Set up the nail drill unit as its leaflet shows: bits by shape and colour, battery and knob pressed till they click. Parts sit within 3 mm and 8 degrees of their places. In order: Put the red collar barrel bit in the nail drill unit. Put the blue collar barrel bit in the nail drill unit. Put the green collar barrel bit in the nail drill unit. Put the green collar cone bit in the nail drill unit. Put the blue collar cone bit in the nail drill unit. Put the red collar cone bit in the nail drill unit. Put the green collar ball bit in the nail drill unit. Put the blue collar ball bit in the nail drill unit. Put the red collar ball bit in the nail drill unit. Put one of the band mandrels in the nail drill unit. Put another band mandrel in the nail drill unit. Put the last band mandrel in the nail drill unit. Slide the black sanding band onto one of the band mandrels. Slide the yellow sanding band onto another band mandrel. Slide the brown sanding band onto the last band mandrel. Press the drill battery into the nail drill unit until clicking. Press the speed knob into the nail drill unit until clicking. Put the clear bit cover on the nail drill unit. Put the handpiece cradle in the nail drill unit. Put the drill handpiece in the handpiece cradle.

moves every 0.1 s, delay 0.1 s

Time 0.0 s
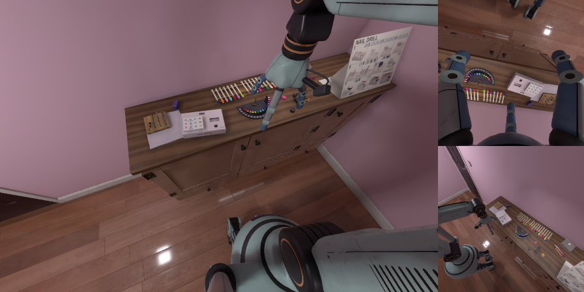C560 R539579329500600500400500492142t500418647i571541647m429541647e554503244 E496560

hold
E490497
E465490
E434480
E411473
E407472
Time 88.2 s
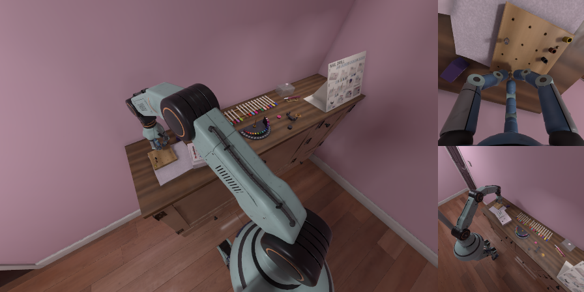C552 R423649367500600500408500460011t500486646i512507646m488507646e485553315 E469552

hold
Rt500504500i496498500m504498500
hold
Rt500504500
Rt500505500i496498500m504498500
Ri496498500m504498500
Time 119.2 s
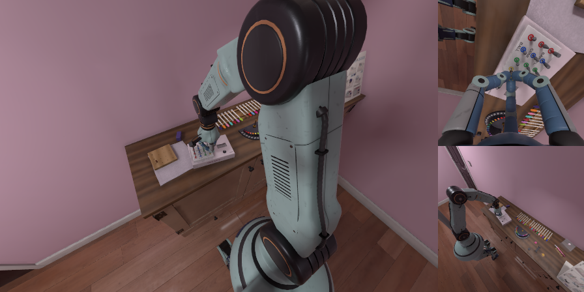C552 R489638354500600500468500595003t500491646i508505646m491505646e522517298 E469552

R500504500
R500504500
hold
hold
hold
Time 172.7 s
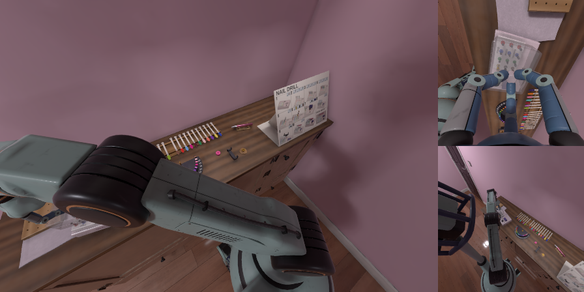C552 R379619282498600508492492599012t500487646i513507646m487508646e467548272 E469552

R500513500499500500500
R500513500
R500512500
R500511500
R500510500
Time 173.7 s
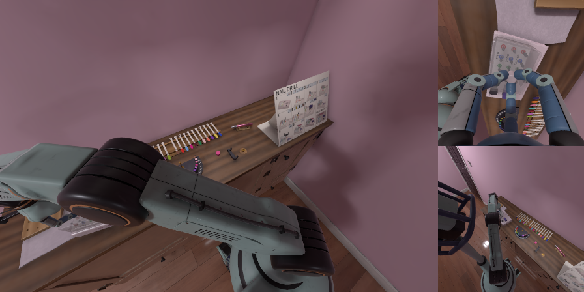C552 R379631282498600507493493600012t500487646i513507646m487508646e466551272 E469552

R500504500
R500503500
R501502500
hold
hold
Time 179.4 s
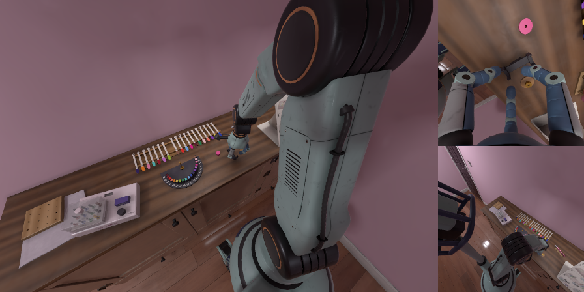C552 R519647355495600508550496586041t500472646i525515647m475514646e532515299 E469552

R500515501
R500513501
R500507500
R500502500
hold
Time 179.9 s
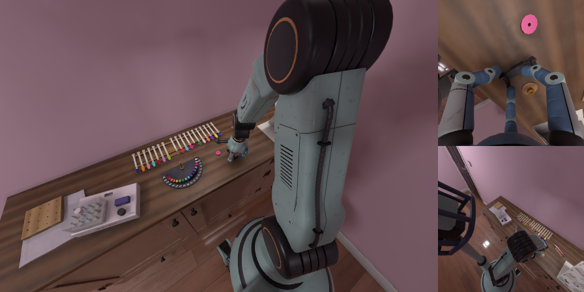C552 R519653356496600508550495586041t500472646i525515647m475514646e531518303 E469552

hold
Rt500506500i494497500m505497500
Rt500502500i498499499m501499500
Rt500504499i493496498m506497498
Rt500505500i495497500m504498500
Rt500504500i497498500
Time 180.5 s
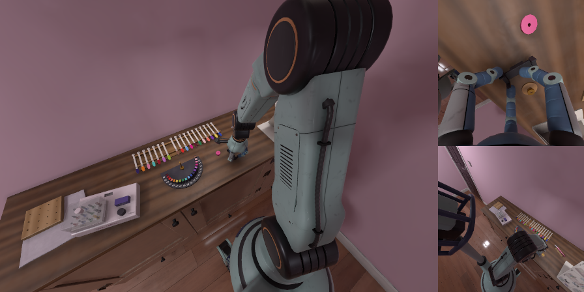C552 R519653356495600508550495586030t500476646i519512646m480512646e531518304 E469552

Rt500498501i498498501m498501501
Rt500501500i499499500m501498500
Rt500505498i495497498m505496497
Rt500510497i491495496m510494496
Rt500510496i490495495m511493495
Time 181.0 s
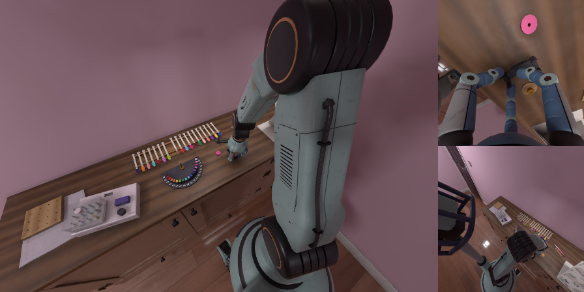C552 R519653356495600508550495586026t500478647i516509646m481512646e531518303 E469552

R500498500
R500491500m509490496
R499481499m507489496
R497468498500497500500t500508497i500499500
R492458497500494500500
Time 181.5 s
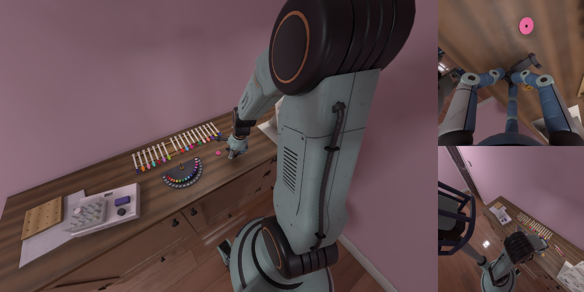C552 R519647355495600508550495587018t500479646i507505641m484514646e532516300 E469552

R481453493499491501500
R468454488499488501500m506488495
R456467484499486500500
R447480481499485501500
R442491479499484501500
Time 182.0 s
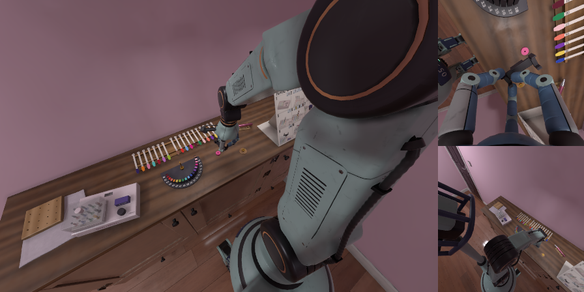C552 R503625349493600507531496595018t500479646i508504641m483513646e534509283 E469552

R441498478500483502500
R441501478500482502500
R440501478499481502500
R440501478499481502500
R440501477499481502500
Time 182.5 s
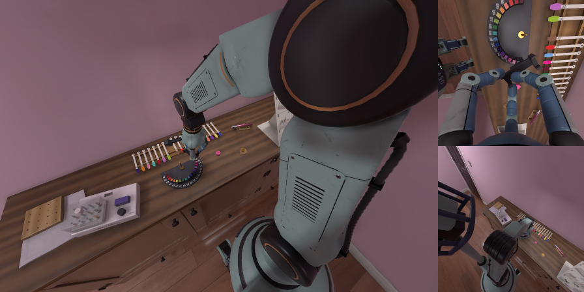C552 R472624337490599504498496600018t500479646i508504641m483513646e528510283 E469552

R441501477500480502500
R441501478500480503500m506488495
R440501478500481503500
R440501478500481502500
R439502478500481502500
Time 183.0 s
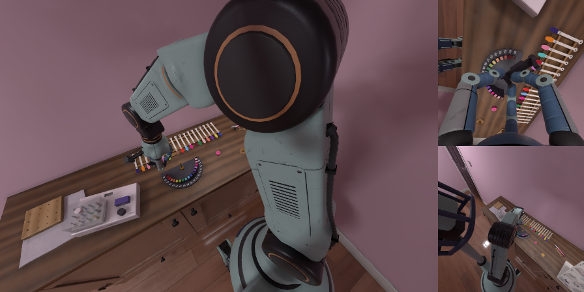C552 R440623324487599500463495593018t500479646i508504641m482512646e514515286 E469552

R440502477500482502500
R441501477500483502500
R441501478500484503500
R440504478500485502500
R443507479500487502500
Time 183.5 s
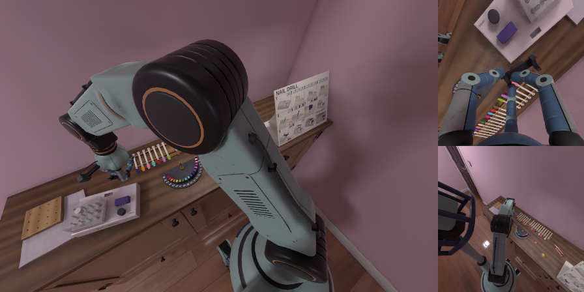C552 R405624311486599496434494575018t500479646i508504641m482512646e490528287 E469552

R454519483501489502500
R468530488501491502500
R482530493500494502500
R493524498
R499514500
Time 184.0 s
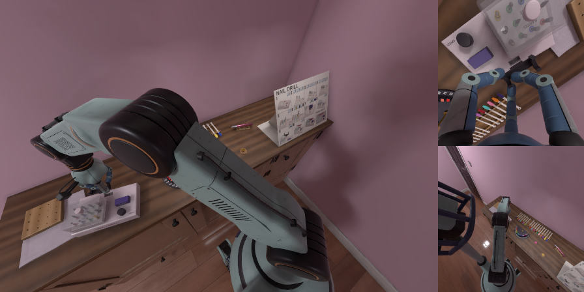C552 R390635305485599494425492565018t500479646i508504641m482512646e478540287 E469552

hold
hold
hold
R500501500
R500504500
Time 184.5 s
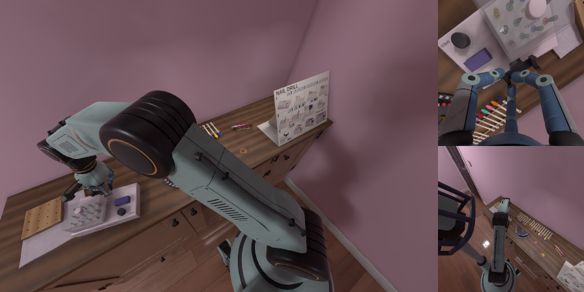C552 R390637305484599494425492565018t500479646i508504641m482512646e477541287 E469552

R500506500500501500500
R501506501
R501505500500501500500
R500505500
R500505500500501500500
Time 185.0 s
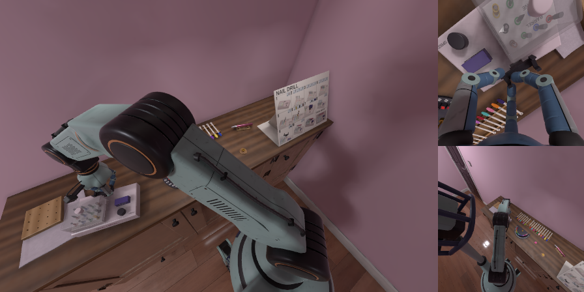C552 R390640305484599495426492566018t500479646i508504641m482512646e476542287 E469552

R500505500m506488496
R500505500
R500505500
R501504500
R502503501500500499500
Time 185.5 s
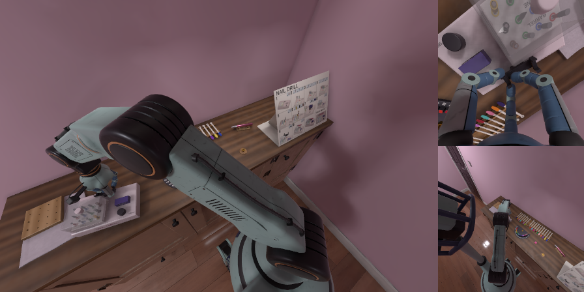C552 R390643305484599495426492567019t500479646i508504641m480511647e476543287 E469552

R502503501500500498500
R500503500
R499503500501500499500m509489495
R498503500501500499500
R498503499500500500500
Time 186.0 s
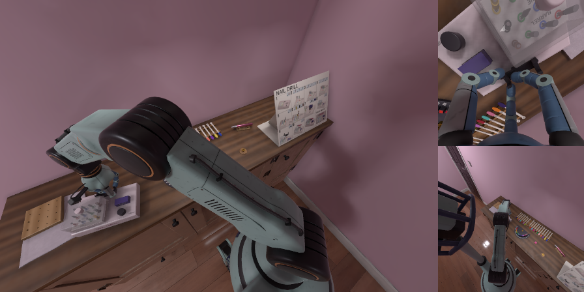C552 R390645305486599495426493567019t500479646i508504641m481511647e475544288 E469552

R498502499
hold
hold
Rt500507497m507492496
Rt500502499m502497499
Rt500499500i501501500m499500500
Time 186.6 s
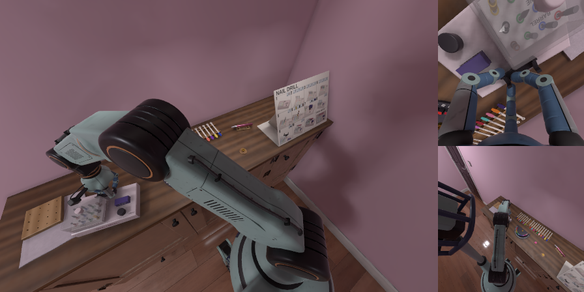C552 R390645305486599495426493567019t500479646i508504641m481512647e474545287 E469552

Rt500497500i503502500m497501500
Rt500495500i505503501m495502500
Rt500494500i511506503m495503500
Rt500496500i511507504m497502500
Rt500499500i510506504m499500500
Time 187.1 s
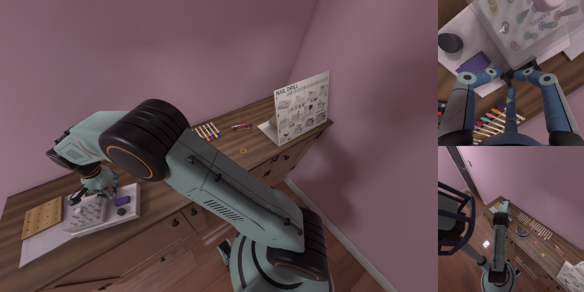C552 R390645305486599495426493567034t500472647i517509644m475515647e474545287 E469552

Ri507504503
hold
Rm501500500
Ri501501500
hold
R500498500t500495500i505503500m496502500
R500489500
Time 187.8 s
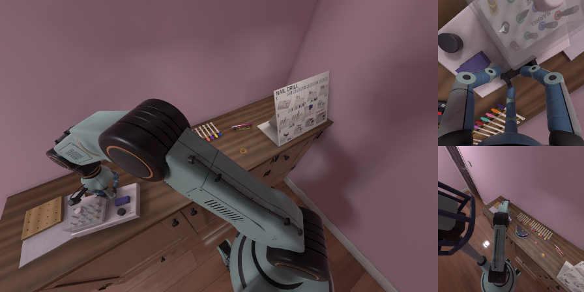C552 R390645305486599495426493567039t500472647i524514647m476514647e474545287 E469552

R502478501m496502500
R509467506
R519464513500502500500
R533475524501503499500
R544490532501503499500
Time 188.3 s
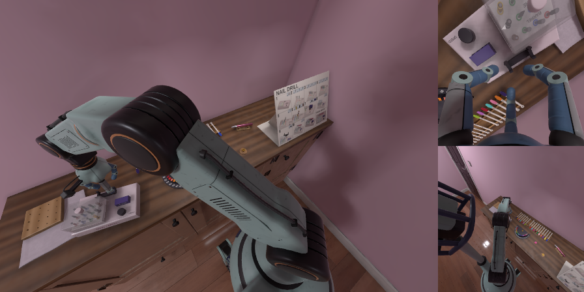C552 R396631309486599496427492568049t500467647i528516647m472516647e483535288 E469552

R550498536501503499500
R551499536501503498500
R550500536501504498500
R550500536502504498500
R550500536502504498500
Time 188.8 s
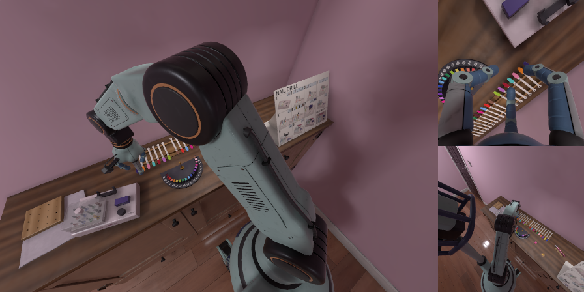C552 R422630329487599498432492572049t500467647i528516647m472516647e499525294 E469552

R550500536502505498500
R549500535502505498500
R550500536502505499500
R550500535502505499500
R550500536502505498500
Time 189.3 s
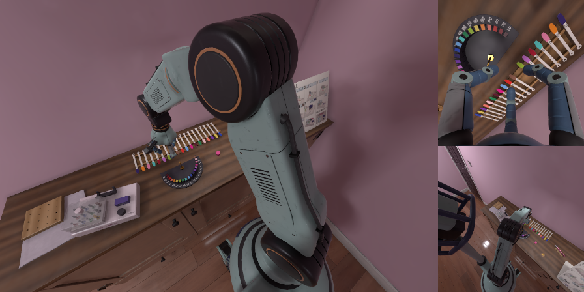C552 R449630349488599503438491578049t500467647i528516647m472516647e512520297 E469552

R549500536502505498500
R550501535503505498500
R550500535503505498500
R550500536502505498500
R550500537502505498500
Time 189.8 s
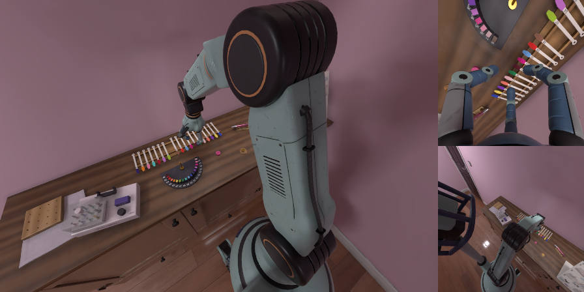C552 R476630369491599507445489583049t500467647i528516647m472516647e521520303 E469552

R549500536503505499500
R549500535503505499500
R550500536502504498500
R550500537502504498500
R550501536502504499500
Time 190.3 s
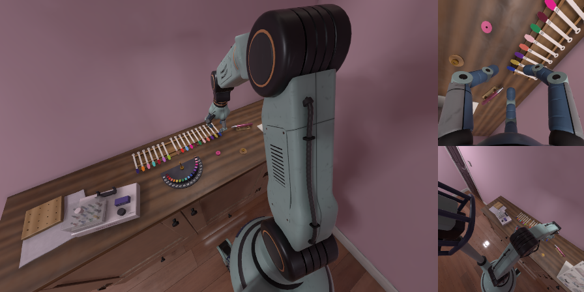C552 R501630387493599511452487587049t500467647i528516647m472516647e527522309 E469552

R550500536503504499500
R550500536503504499500
R550503536502504499500
R546509534502503499500
R533521526502503499500
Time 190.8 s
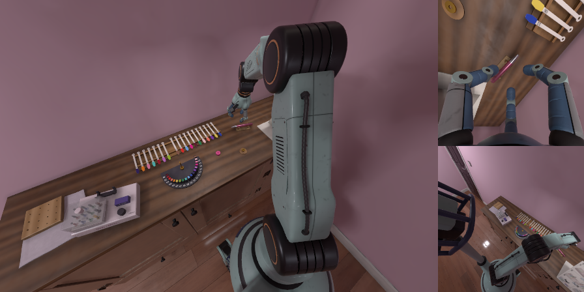C552 R528630407495599515458485589049t500467647i528516647m472516647e536528320 E469552

R519532517
R507532509
R501524504501501500500
R499513501
hold
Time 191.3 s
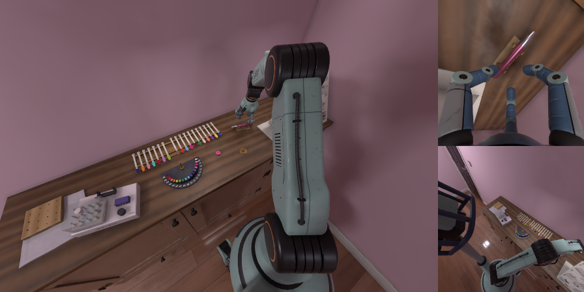C552 R538644415496599516461483590049t500467647i528516647m472516647e540537330 E469552

hold
hold
Rm502499501
hold
hold
Rm502499501
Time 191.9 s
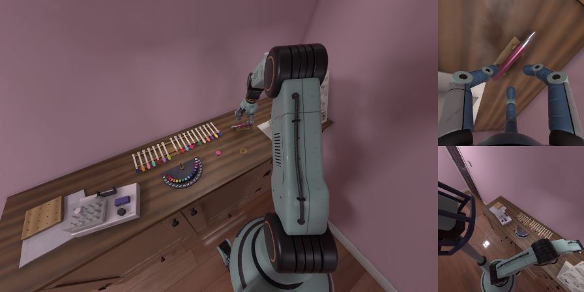C552 R538645415496598517461483590048t500467647i528516647m473516648e540538331 E469552

Rm502499501
Rm502499501
Rm502499501
Rm503499501
Rm503499501
Rm502498501
Rm503498500
Rm504497500
